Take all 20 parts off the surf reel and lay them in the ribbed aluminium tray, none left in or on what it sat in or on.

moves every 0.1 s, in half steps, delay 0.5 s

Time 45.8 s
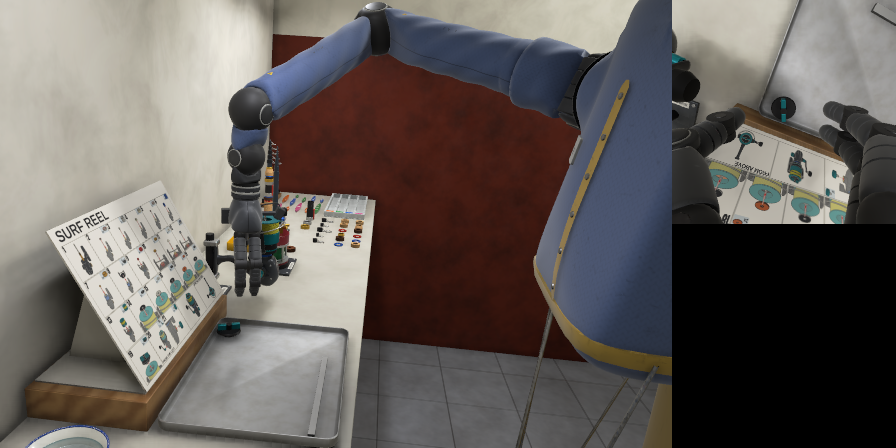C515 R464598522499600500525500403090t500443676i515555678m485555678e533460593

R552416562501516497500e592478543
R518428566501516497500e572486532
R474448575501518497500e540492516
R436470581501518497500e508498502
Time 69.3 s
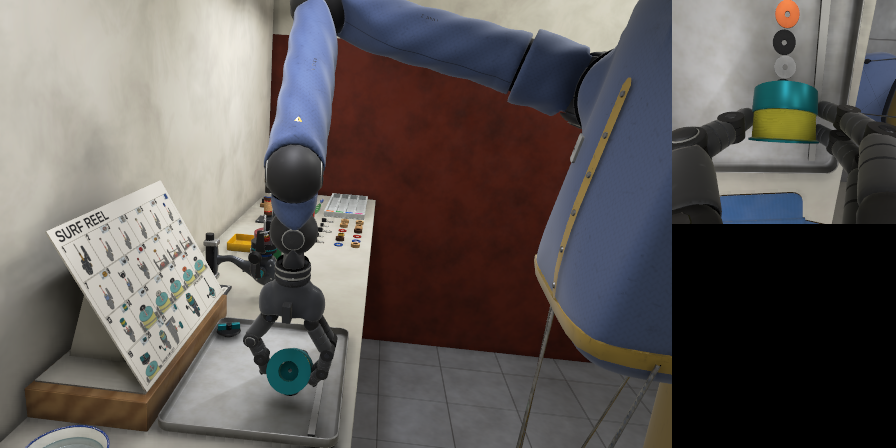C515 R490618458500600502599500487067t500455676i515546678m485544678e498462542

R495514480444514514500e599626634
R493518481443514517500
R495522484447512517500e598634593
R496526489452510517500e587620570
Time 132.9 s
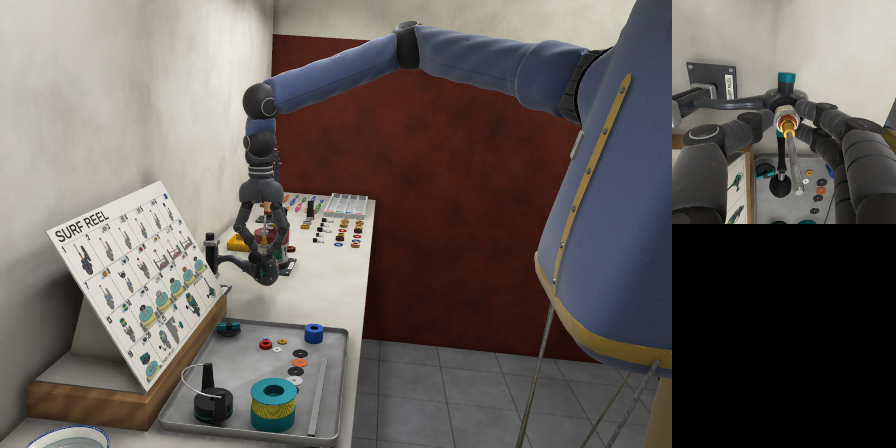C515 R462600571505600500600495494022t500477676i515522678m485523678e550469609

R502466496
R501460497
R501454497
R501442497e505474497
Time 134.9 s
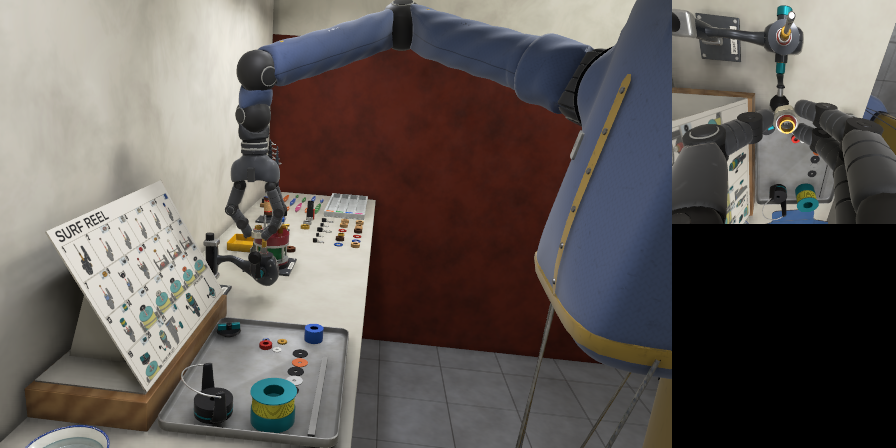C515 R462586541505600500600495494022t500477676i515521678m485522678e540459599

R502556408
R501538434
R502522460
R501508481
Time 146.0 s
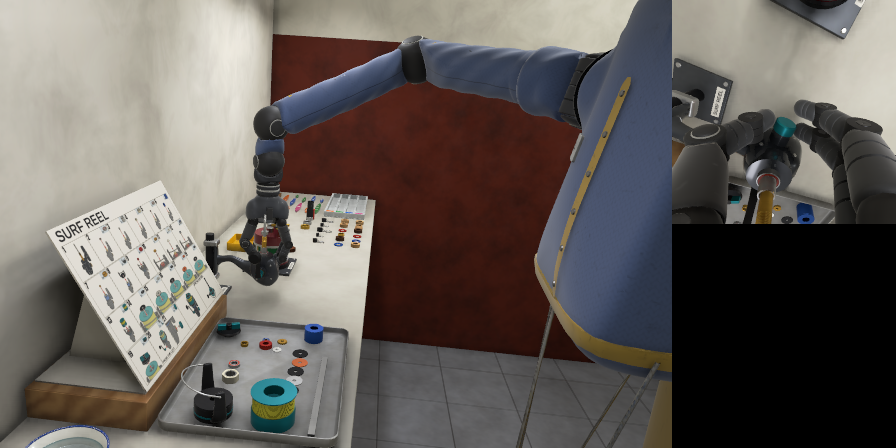C515 R463613584500600500597500526020t500479677i515519678m485523679e556478614

Ri500495500
Rt500502499i500499500m500498499
Rt500515494i500491496m500487496
Rt500528486i500481490m500477491
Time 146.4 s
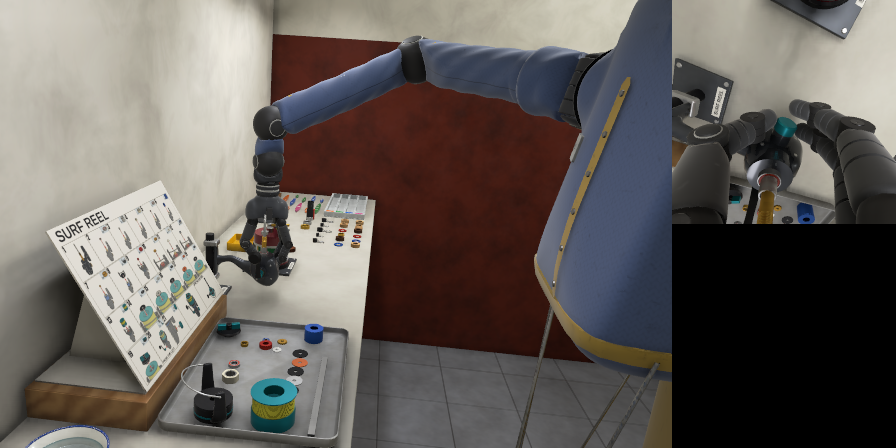C515 R463613584500600500597500526017t500480677i515513678m485524679e556478614

Rt500536479i500475485m500469486
Rt500534480i500482489
Ri500489494m500467486
Rt500533481
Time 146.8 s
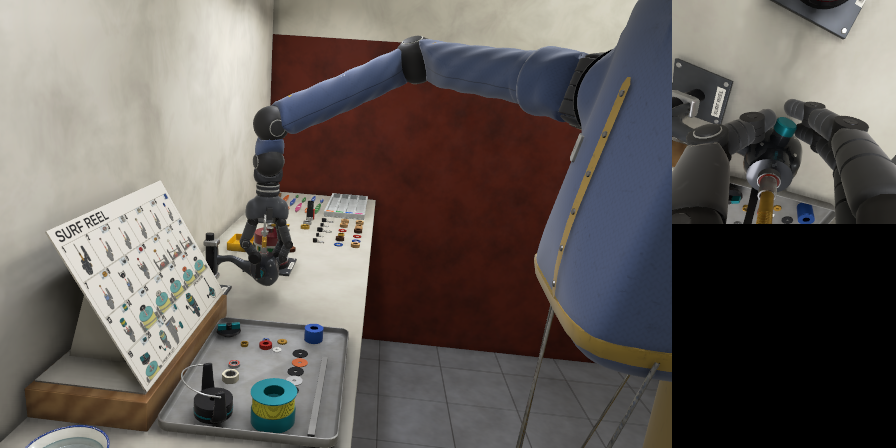C515 R463613584500600500597500526014t500480677i515509678m485523678e556478614

hold
hold
R506494506
R505494513
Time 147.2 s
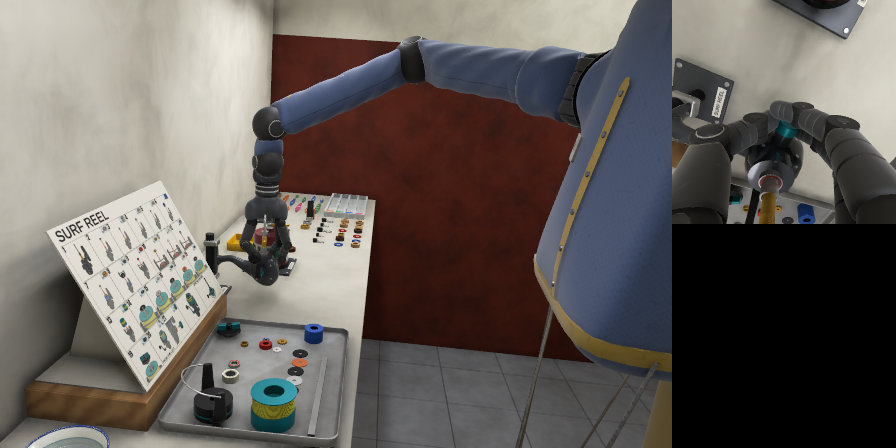C515 R462614584500600500597500526001t500484675i515493670m485523678e555478614

R506494522
R506494522t500532482i500490494m500466484e508514507
R506496522e508520507
R502498520e508520507
R501498518m500464484e505516504
R502494515
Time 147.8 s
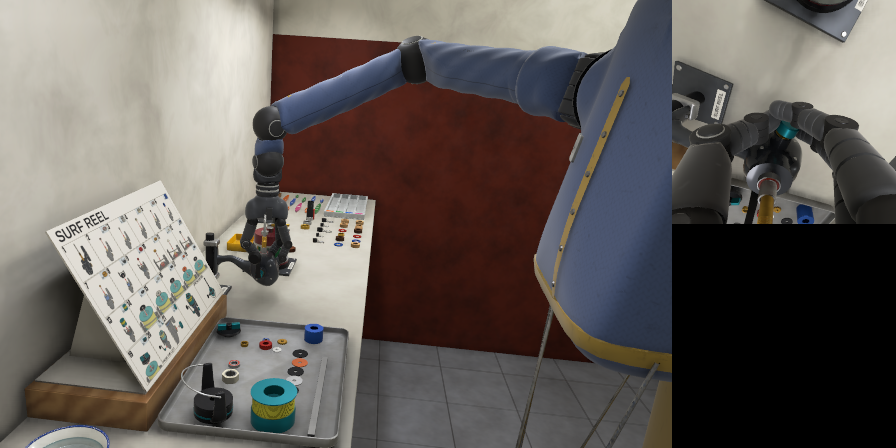C515 R463613586500600500597500526000t500486675i515493670m485523679e556478614

R502496508
hold
hold
R503496498
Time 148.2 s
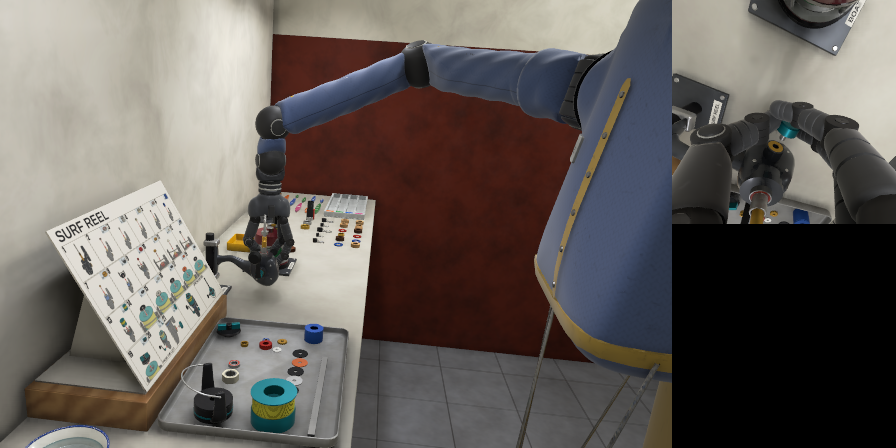C515 R463614591500600500597500526000t500486675i515494670m485524679e559481616

hold
hold
R510486497t500526487i500493496m500469487
R519472493t500522490i500496498m500472489
R536446490t500520491i500497499m500474489
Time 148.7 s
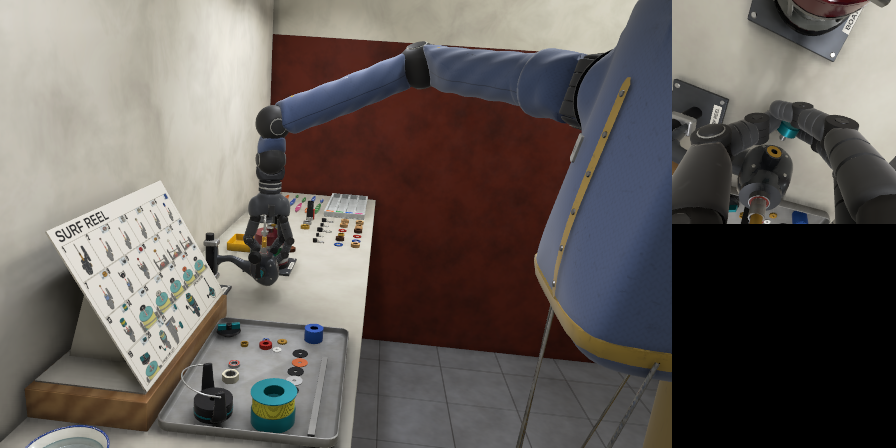C515 R463614592500600500597500526000t500486675i515494670m485524679e559481616

R551424489t500518492i500498499m500475490
R568406481t500517493i500499500m500476491
R574400468t500516493m500475490e564466523
R573404443i500499500m500476490
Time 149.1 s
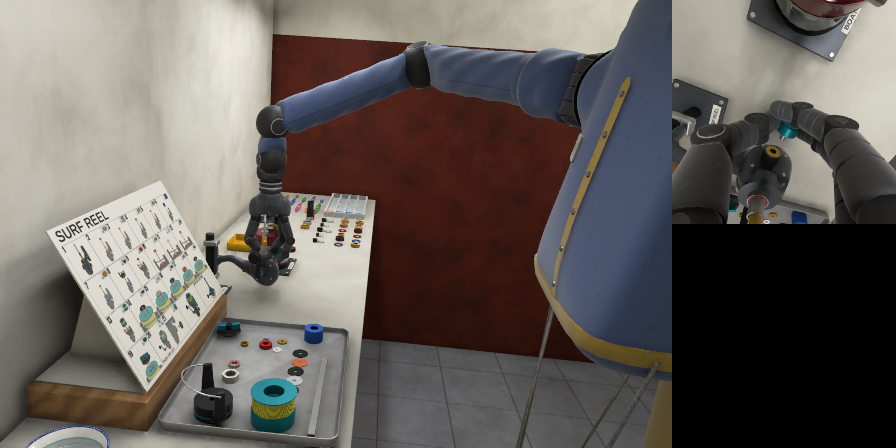C515 R464612592500600500597500526000t500486675i515494671m485524679e562480617

R566418419t500515494i500500499m500477491
R556436398i500501500
R544454384e481474488
R531476371e455456475
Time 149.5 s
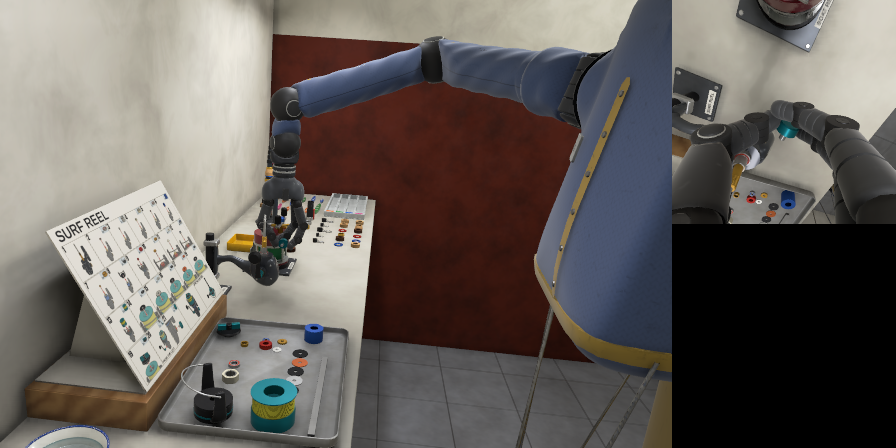C515 R476597589499600500597501526002t500485676i515495671m485524679e576474623

R521496365t500514494e432458463
R507516366e415480457
R498530367499502498500e407498455
R492540371e402508451
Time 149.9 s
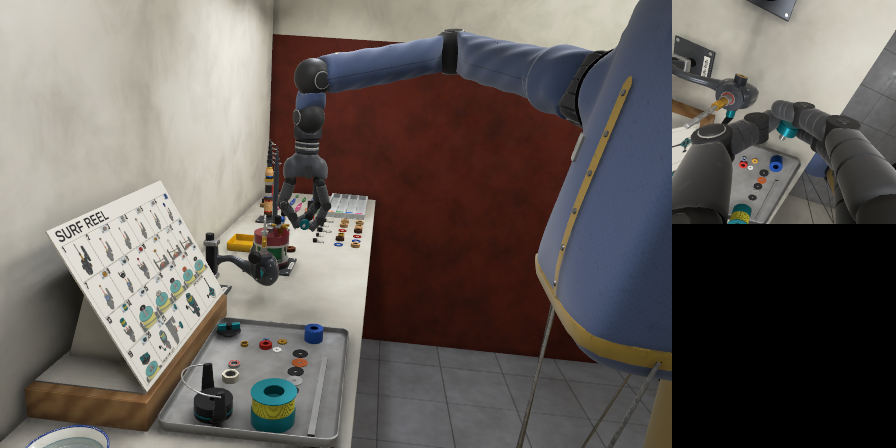C515 R488581572499600501597501526002t500485676i515496671m485524679e579468623

R489544370e398514444
R490544372e399518438
R492544371e396526429
R488542373498502501500e402528427
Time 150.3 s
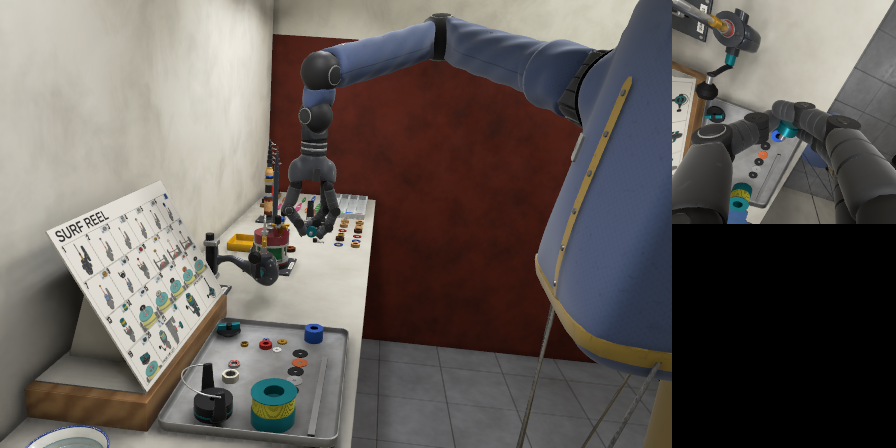C515 R492582546500600501597500525003t500485676i515496671m485524679e562462615

R490542372e404530419
R489542374e408534415
R490542376e413534410
R491538385498502501500
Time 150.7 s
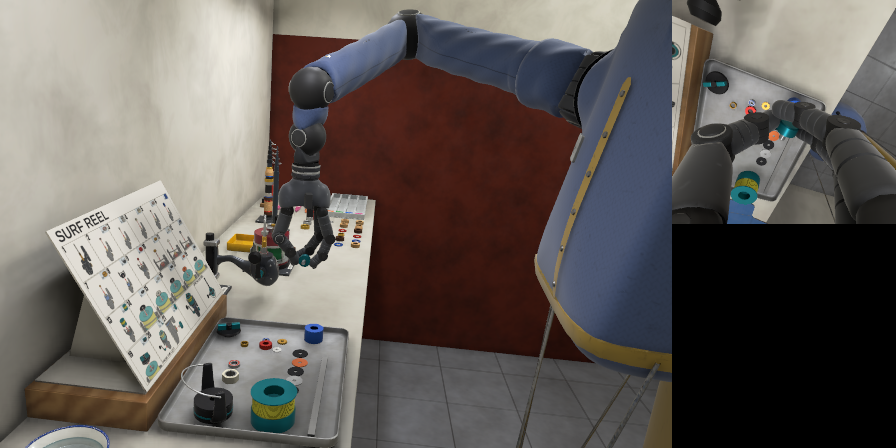C515 R489592519500600501597500525003t500485676i515496671m485524679e539464600

R492534403
R495522431
R498514457
R500502479
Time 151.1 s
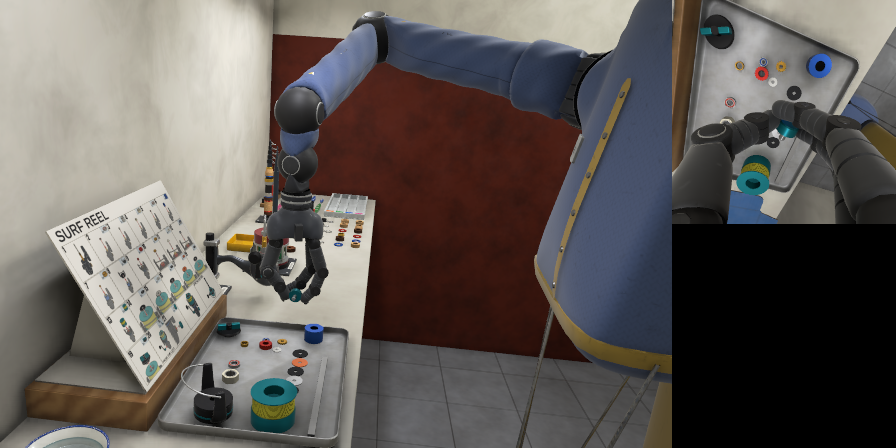C515 R487601493500600501597500524003t500485676i515496671m485524679e518470581

hold
hold
R502498499
hold
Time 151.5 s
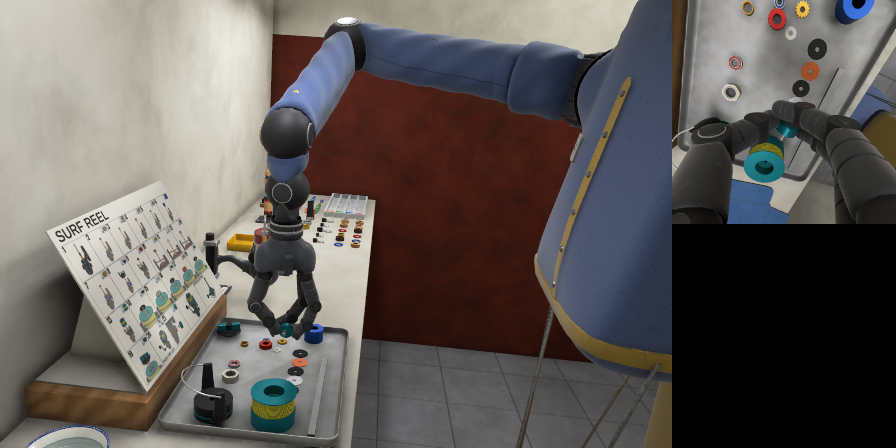C515 R485608475500600501597500523003t500485676i515496671m485524679e508475568

hold
R502514499
R503534498
R503560498
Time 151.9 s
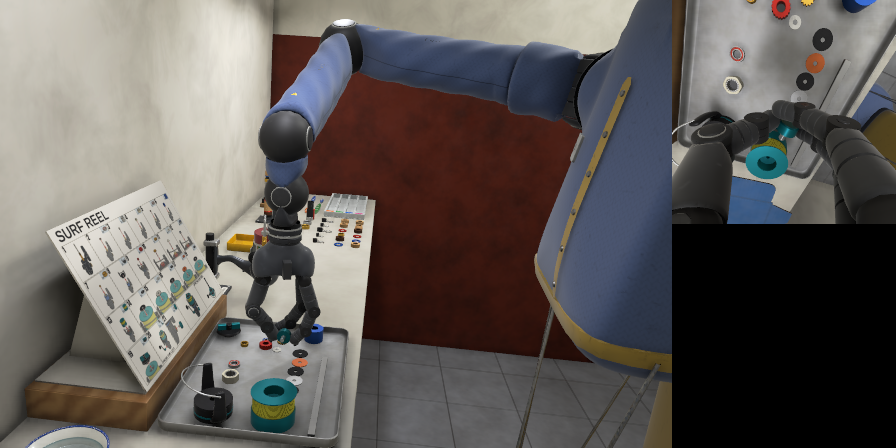C515 R485608474500600500597500523003t500485676i515496671m485524679e508476568

R501574497e490554492
R503572498e491548489
R503554498
R503534498
R502520499t500510496m500482493
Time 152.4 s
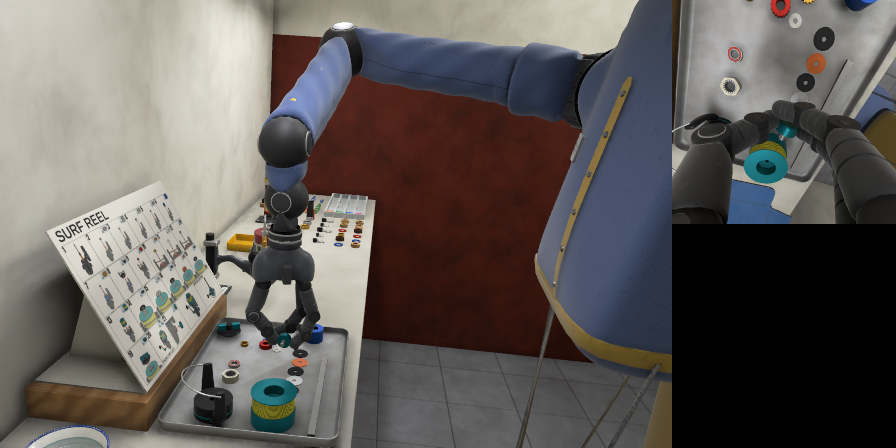C515 R485613474500600500597500523003t500485676i515496671m485524679e507481567

Rt500503499m500494498
Rt500499500i500501500m500501500
Rt500498499i500503500m500502500
Rt500497499i500504500m500503500
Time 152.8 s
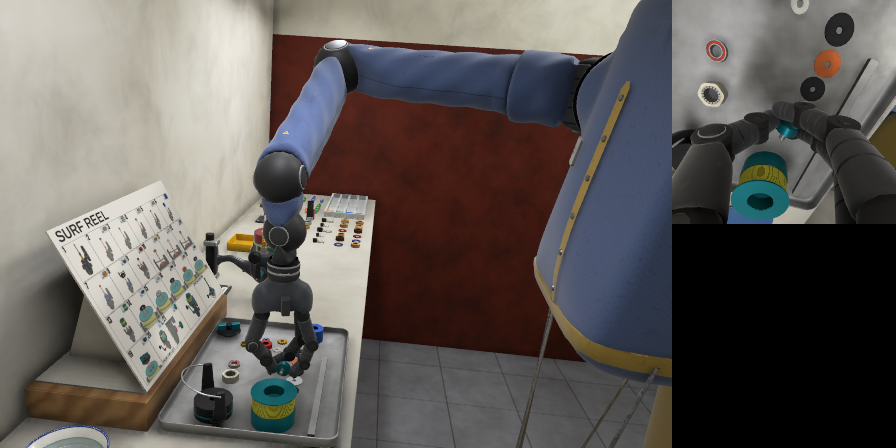C515 R485627473500600500597500523003t500485676i515496671m485524679e505489565

R502500499t500497500i500505501m500504500
Rt500488501i500524505m500511500
Ri500525506m500512500
Ri500522504m500512499
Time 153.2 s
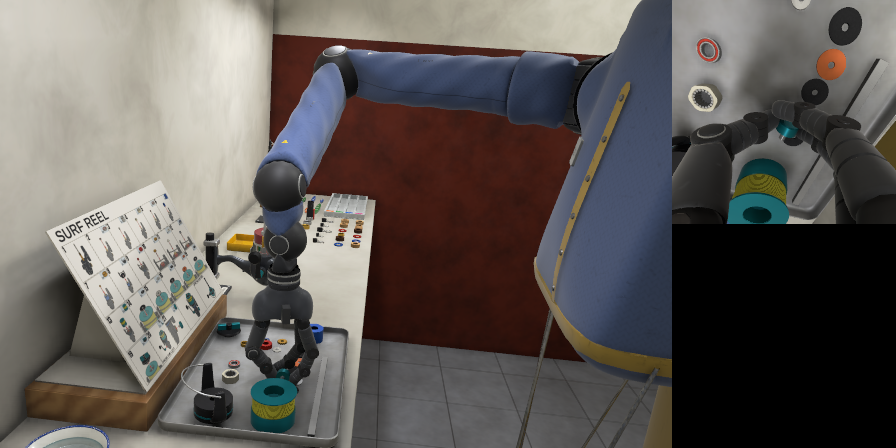C515 R485629474500600500597500523005t500483676i515496671m485525679e505490565

Ri500512502m500508499
R501498497
Ri500503501m500498501
Rm500494501
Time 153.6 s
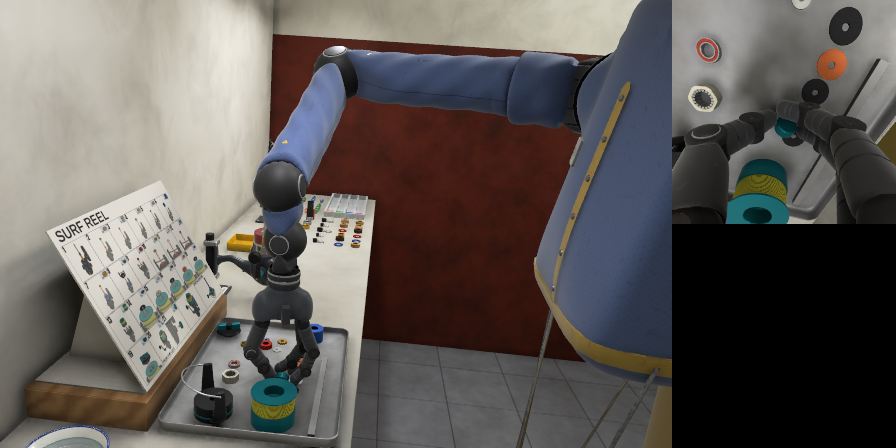C515 R485630474500600500597500523023t500475676i515511675m485531678e505490565

Rm500492501
Ri500501500m500493500
Rm500494500
R502496499t500499500i500502500m500498500
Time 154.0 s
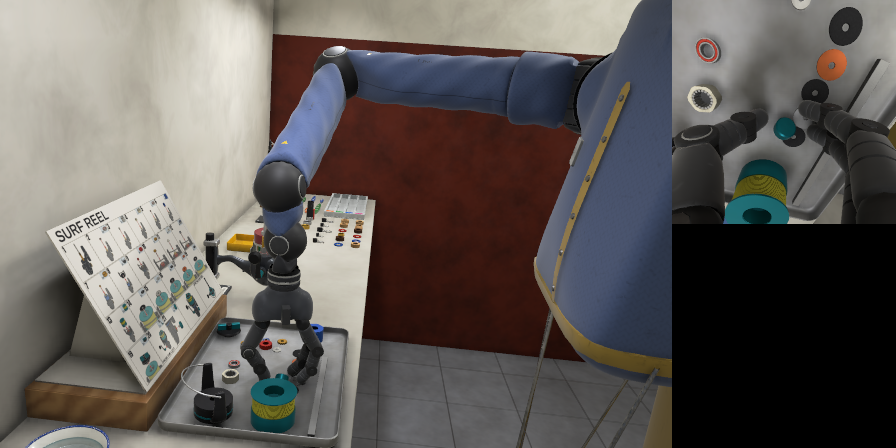C515 R485630474500600500597500523041t500470677i515527678m485540677e505490565

R502486499
R502470499t500499500
R501448506499500503500m500499500
R499432519500502507500t500496500i500504500m500503500
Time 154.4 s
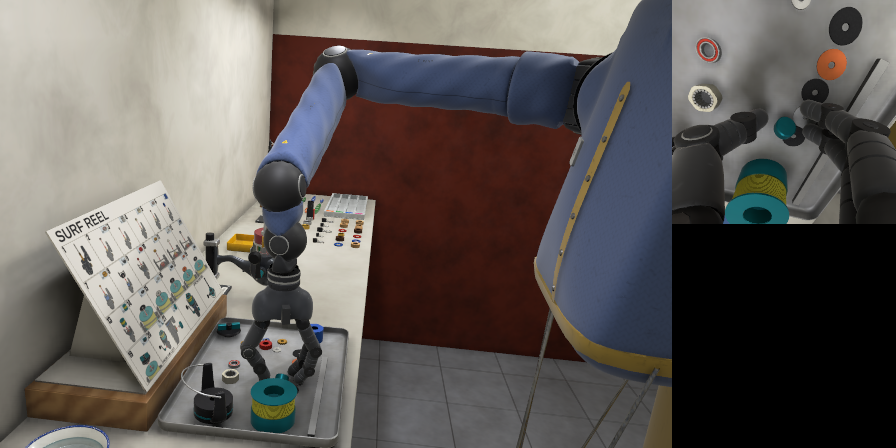C515 R485629474500600500597500523038t500470677i515528678m485533678e505490565

R494432550497506518500t500495500i500505500
R490442578496510528500e576464599
R489450597494512534500m500502500e598476616
R486452599493512536500e608492618
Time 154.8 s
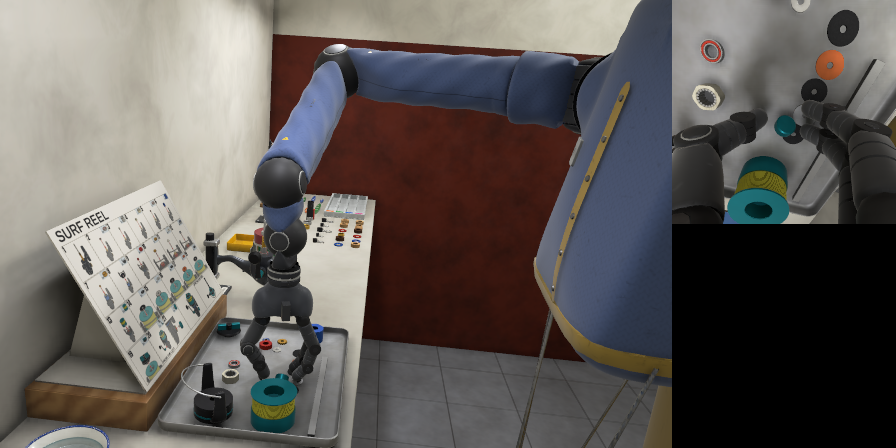C515 R485626474500600500597500523039t500469677i515530678m485531678e507487567

R486456599495510535500e616504615
R485456597496510537500e623494607
R487458593496512537500e626500598
R486454591498512536500e633514594
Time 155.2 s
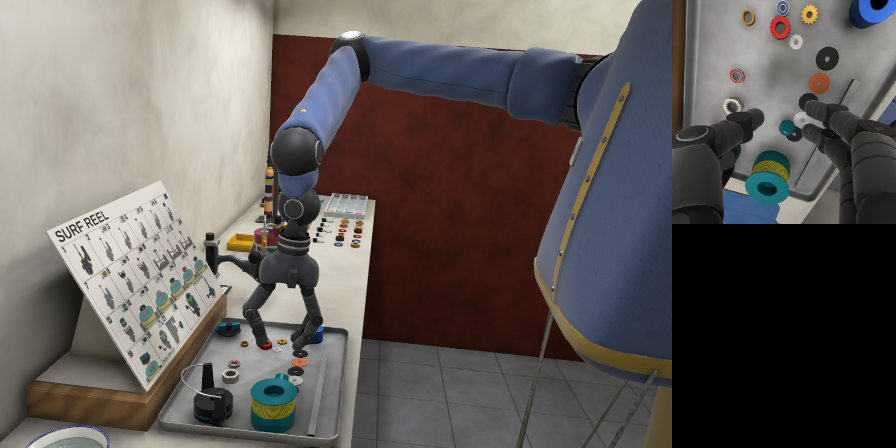C515 R483613486484599498597516518047t500464677i515534678m485534678e521479585

R488458590498510536500e640532589
R488462590500510535500e650540582
R487460589500510535500e655550574
R486458587500510535500e660554564
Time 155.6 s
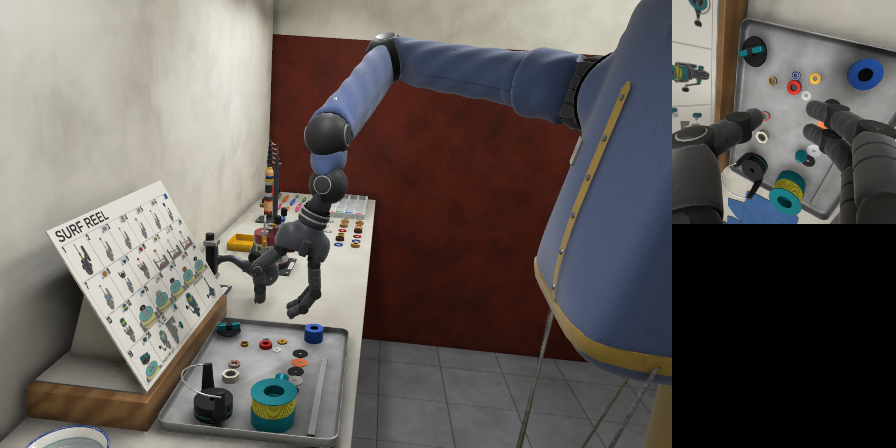C515 R479604507459591496591541509048t500464677i515535678m485535678e545477607

R487460581500510535500e653550552
R490466571501508530500e630546540
R493476551501506522500e596538522
R494486529501504513500e558524512
